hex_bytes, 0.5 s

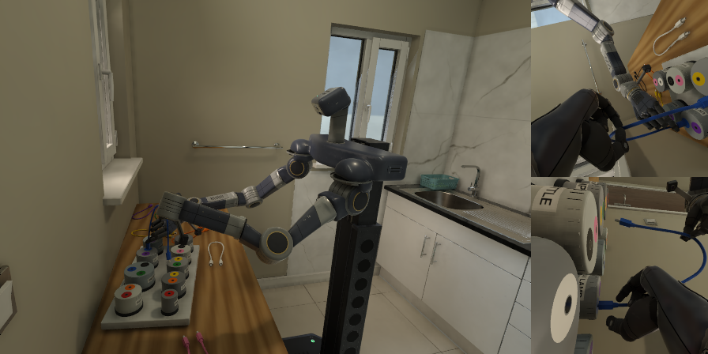R -416 560 1046, -80 47 -37, 24 -32 -92, 15, tips 16 25 125, 15 67 124, 6 44 73, -10 41 62, -21 39 59. L -320 413 953, -73 47 49, -56 0 -83, 0, tips 18 -39 107, 19 -53 108, 6 -45 62, -10 -43 56, -22 -42 51. Base. Camera 1504, 2 26 97, 100 -6 0

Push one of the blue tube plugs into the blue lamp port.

7DB84D7C8A048934DAE017FA80E7FC8007E88018008008008017FE816800800800800800800800800800FEA800800800800800800800800800800800800800800800800800800
